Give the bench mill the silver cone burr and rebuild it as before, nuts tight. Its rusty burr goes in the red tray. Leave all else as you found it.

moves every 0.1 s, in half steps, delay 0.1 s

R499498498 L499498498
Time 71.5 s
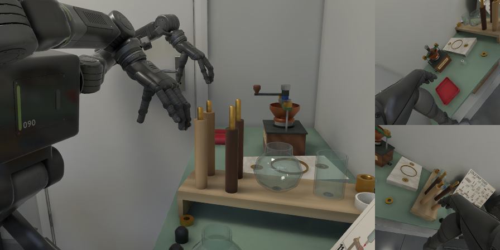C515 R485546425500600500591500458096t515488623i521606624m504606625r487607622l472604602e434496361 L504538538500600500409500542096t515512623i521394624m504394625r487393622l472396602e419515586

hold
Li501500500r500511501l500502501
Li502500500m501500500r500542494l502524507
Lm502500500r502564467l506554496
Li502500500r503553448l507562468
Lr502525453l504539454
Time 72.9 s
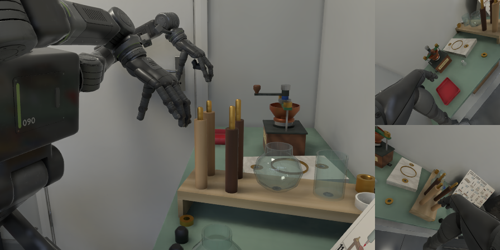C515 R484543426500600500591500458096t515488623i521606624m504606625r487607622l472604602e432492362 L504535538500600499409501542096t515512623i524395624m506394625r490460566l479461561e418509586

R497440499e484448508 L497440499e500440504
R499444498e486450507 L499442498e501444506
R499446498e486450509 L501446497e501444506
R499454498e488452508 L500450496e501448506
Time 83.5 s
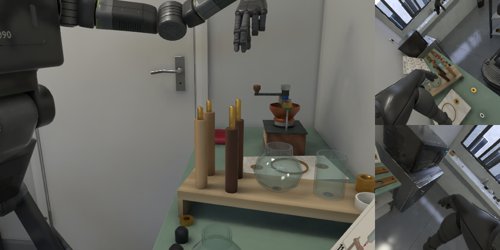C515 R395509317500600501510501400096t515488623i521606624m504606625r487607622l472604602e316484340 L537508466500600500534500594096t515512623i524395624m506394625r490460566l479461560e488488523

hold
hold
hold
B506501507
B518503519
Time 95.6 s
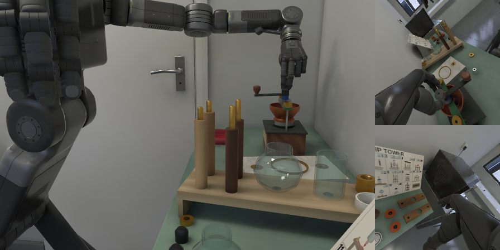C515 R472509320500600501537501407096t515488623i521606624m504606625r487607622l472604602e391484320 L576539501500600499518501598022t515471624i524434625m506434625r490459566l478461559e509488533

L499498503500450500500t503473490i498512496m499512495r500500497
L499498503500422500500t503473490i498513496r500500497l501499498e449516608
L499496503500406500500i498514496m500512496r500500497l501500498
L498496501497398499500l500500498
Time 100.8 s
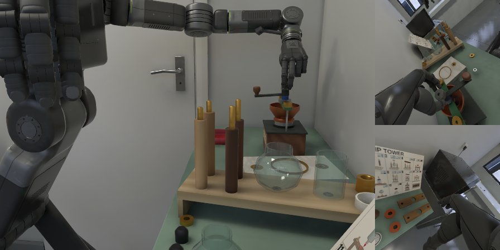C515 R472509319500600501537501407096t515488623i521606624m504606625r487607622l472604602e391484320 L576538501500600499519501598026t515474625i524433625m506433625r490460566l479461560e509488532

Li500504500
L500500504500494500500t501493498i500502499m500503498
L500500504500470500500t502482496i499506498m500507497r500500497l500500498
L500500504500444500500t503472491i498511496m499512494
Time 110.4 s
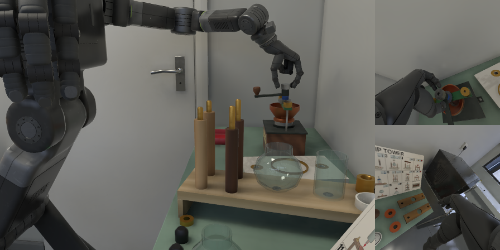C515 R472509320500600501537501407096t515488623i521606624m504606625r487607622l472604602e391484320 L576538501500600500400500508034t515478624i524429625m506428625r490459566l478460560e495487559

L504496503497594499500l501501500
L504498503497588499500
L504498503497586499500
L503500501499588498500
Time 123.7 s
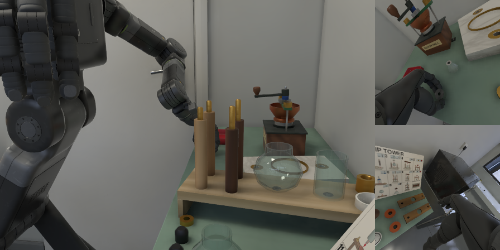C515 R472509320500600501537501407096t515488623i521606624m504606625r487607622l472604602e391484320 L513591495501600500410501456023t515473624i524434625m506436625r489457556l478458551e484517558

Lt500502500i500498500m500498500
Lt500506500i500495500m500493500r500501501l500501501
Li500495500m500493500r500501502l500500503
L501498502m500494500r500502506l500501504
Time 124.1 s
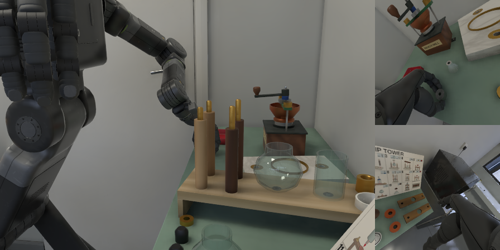C515 R472509320500600501537501407096t515488623i521606624m504606625r487607622l472604602e391484320 L513591495501600500410501456032t515477624i524430625m506430625r490458557l478459552e484517558

Lr500501504l501502506
L501496502r500501507
L501490502t501497500i499501500m500501500r500501505l501502504
L501478502t501490499i499504500m500504500r500501503l501500501
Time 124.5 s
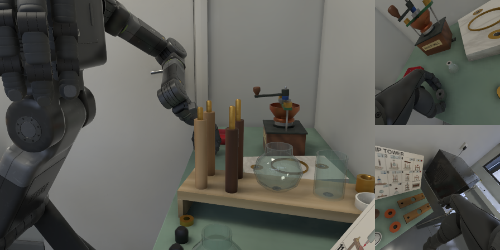C515 R472509320500600501537501407096t515488623i521606624m504606625r487607622l472604602e391484320 L513590495501600500410501456036t515479624i524428625m506428625r490459564l478461558e484516558

L501456502500502500500t500498500i500501500m500501500r500500502l501500502
L501428502500508500500t501491498i500505499m500504499r500500499l501500500
L501402502500514500500t500504500i500499500m500499500r500500501l500500501e508450525
L501386502500516500500t500503501e509440529
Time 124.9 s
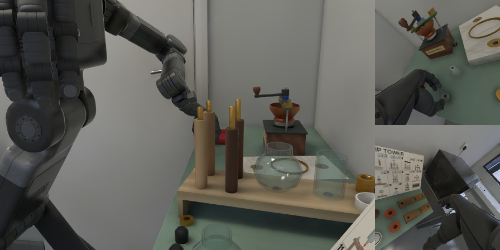C515 R472509320500600501537501407096t515488623i521606624m504606625r487607622l472604602e391484320 L513578495501600500408501460025t516471623i524432625m506431624r490460565l479461559e484511562

L501378502500516500500e507438528
L501376502498518501500e499440527
L507374501500518500500e502436528
L517378503501520502500
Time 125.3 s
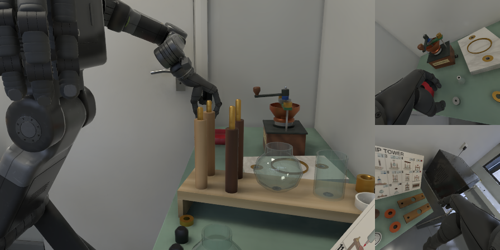C515 R472509320500600501537501407096t515488623i521606624m504606625r487607622l472604602e391484320 L513555495501600499404501471032t515476625i523430625m506430625r490460566l478461559e485499567

L537386504501520502500
L563400508501522502500
L588422509500522500500
L610444512500522500500
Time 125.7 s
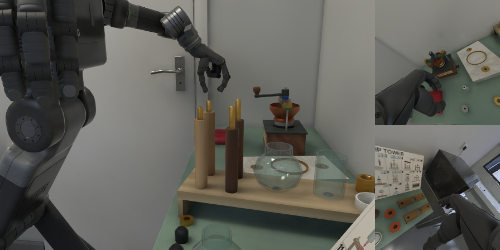C515 R472509320500600501537501407096t515488623i521606624m504606625r487607622l472604602e391484320 L523536496500600500401500485032t515476625i523430625m506430625r490460566l478461559e484489570

L621464513498520501500e504474500
L624476514500518500500
L626480513499518498500
L626482513499518498500
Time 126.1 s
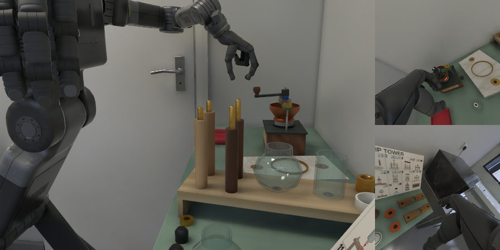C515 R472509320500600501537501407096t515488623i521606624m504606625r487607622l472604602e391484320 L546530498500600500400500497032t515476625i523430625m506430625r490460566l478461559e486485569

L626484513499518498500
L626484513499518498500
L612500511501518497500e537498460
L588526509501516497500e528506467
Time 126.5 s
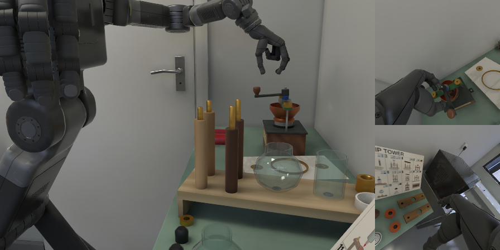C515 R472509320500600500537501407096t515488623i521606624m504606625r487607622l472604602e391484320 L569527500500600499400500509032t515476625i523430625m506430625r490460566l478461559e493485563

L556550507502514499500e515514480
L527558505500510500500
L505554502
L498548501499502498500
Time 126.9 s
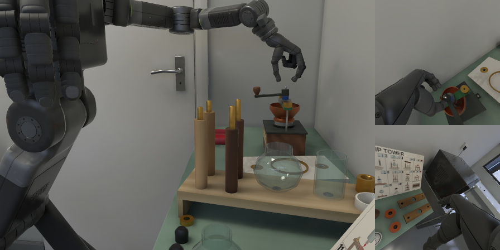C515 R472509320500600501537501407096t515488623i521606624m504606625r487607622l472604602e391484320 L576536501500600500401500516032t515476625i523430625m506430625r490460566l478461559e495488560

L498538501
L498528501
L500516500
L500508500
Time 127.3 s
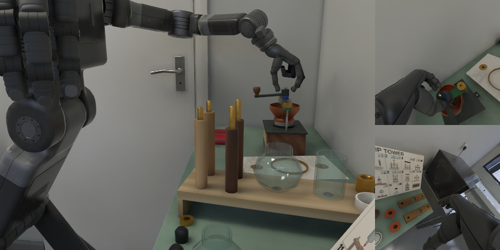C515 R472509320500600501537501407096t515488623i521606624m504606625r487607622l472604602e391484320 L576542501500600499401500517032t515476625i523430625m506430625r490460566l478461559e494490560

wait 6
L499498503
hold
hold
hold
L498500501
L498500501501500502500t500496499i500502500m500502500
Lt500494499i500508500m500507500
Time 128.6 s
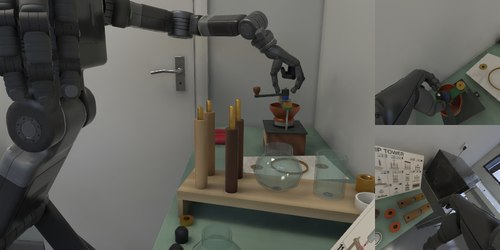C515 R472509320500600501537501407096t515488623i521606624m504606625r487607622l472604602e391484320 L576542501500600499401500517032t515476625i523430625m506430625r490460566l478461559e494491560

Lt500494500i500511500m500511500
Li500505500m500506500
Lt500497500i500505500m500504500
L499500503t500497499i500502499m500501499
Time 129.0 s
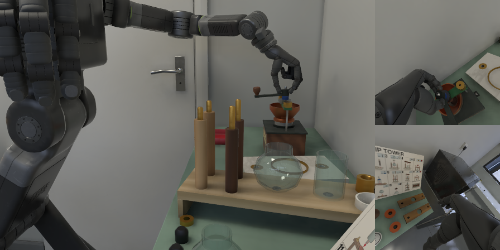C515 R472509320500600501537501407096t515488623i521606624m504606625r487607622l472604602e391484320 L576542501500600500401500517018t515471625i524438626m506437625r490460566l478461559e495490559

Lt501489497i499506498m500505498r500500498l501500498
Lt502482494i498509497m499509496r500500497
Lt502480493i498510497m499510496l501500497
L499494503i498511497m499510496r500500497
L499488503m500510496r500500497l501500497
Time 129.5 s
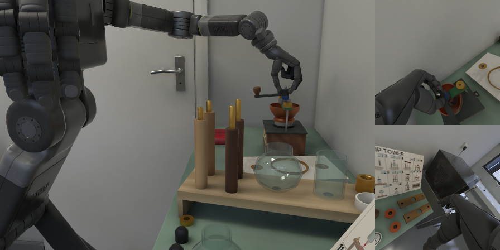C515 R472509320500600501537501407096t515488623i521606624m504606625r487607622l472604602e391484320 L576542501500600500401500517015t516469624i523439625m506439625r490460563l479461557e494490560

L500478500t500482494
L500470500r500500497l500500498
L500462500i499511496l500500498
L499460503
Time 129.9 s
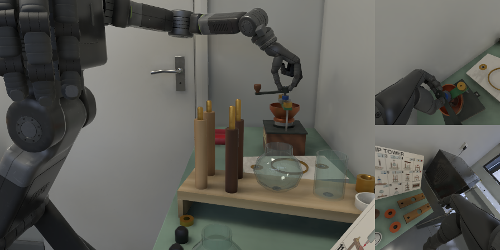C515 R472509320500600501537501407096t515488623i521606624m504606625r487607622l472604602e391484320 L576539501500600500401500517015t516469624i523439626m506439625r490460560l479461554e495489560

L498464501r500499497l500499498
L498474501
L500484500
hold
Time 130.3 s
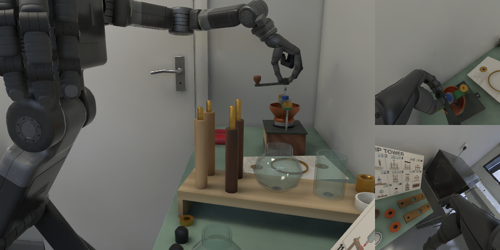C515 R472509320500600501537501407096t515488623i521606624m504606625r487607622l472604602e391484320 L576533501500600500401500516015t516469624i524440625m506439625r490459557l478460552e495487560

Lt500481493r500499499l500499499
hold
hold
L495490503r500498499
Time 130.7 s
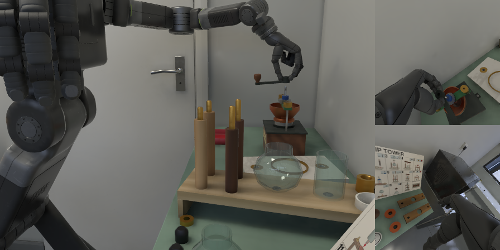C515 R472509320500600501537501407096t515488623i521606624m504606625r487607622l472604602e391484320 L576532501500600500401500517015t515469624i524440625m506439625r490458556l478459551e495487560

L484484503500498500500
L460492508500496500500
L431510513501494502500e467494538
L407526520499494503500
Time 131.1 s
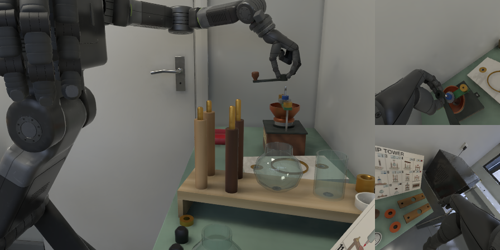C515 R472509320500600501537501407096t515488623i521606624m504606625r487607622l472604602e391484320 L571531501500600500401500515015t515469624i524440625m506439625r490457556l478459551e492486564

L395534521499494503500
L395548521499494503500
L404562517500492504500
L422580513498492505500
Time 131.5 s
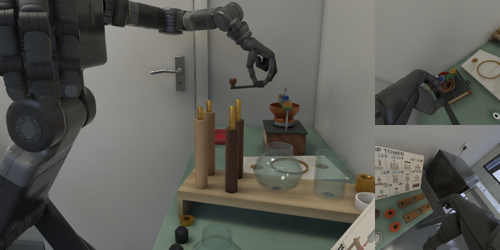C515 R472509320500600501537501407096t515488623i521606624m504606625r487607622l472604602e391484320 L552539505499600500401499511015t515469624i524440625m506439625r490457556l478459551e481488573

L443594510498492505500
L465608506500492504500
L484614503499492503500e501532493
L495618503499494503500
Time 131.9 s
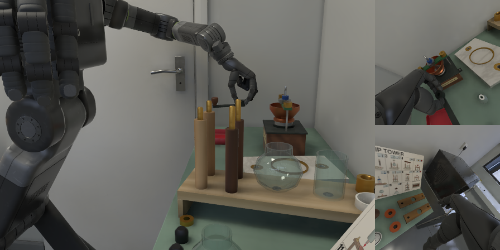C515 R472509320500600501537501407096t515488623i521606624m504606625r487607622l472604602e391484320 L542557506496600499400496505015t515469624i524440625m506439625r490457556l478459551e478494574

L501614502499494503500
L501610502499494503500
L500604500499494503500
L500582500
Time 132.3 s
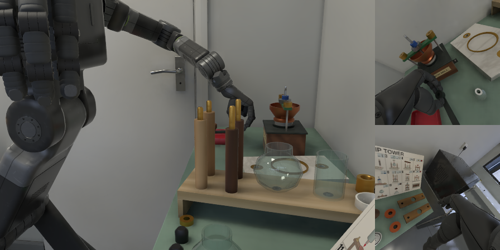C515 R472509320500600501537501407096t515488623i521606624m504606625r487607622l472604602e391484320 L542579507494600498400495501015t515469624i524440625m506439625r490457556l478459551e479503570

L500560500500496500500
L501536502
L500520500
L501508502
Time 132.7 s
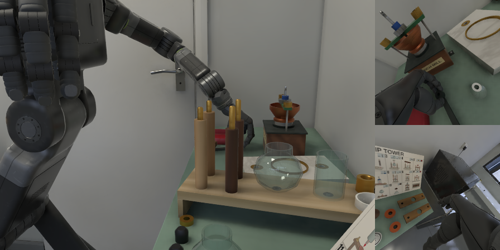C515 R472509320500600501537501407096t515488623i521606624m504606625r487607622l472604602e391484320 L542590506494600498400494499015t515469624i524440625m506439625r490457556l478459551e480507568

hold
hold
Lt502481493
hold
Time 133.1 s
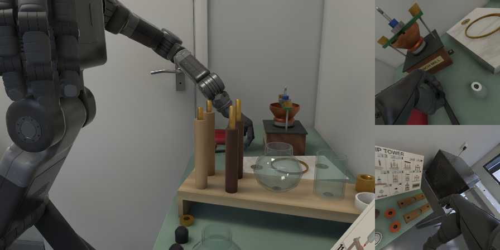C515 R472509320500600501537501407096t515488623i521606624m504606625r487607622l472604602e391484320 L542590506494600498400494499015t515469624i524440625m506439625r490457556l478459551e480507568

Lt501490497i499505498m500505498
L501498502t499500500i500501500m500500501
Lt500501500i500499500m500499500
Lt500501500i500498500m500498500
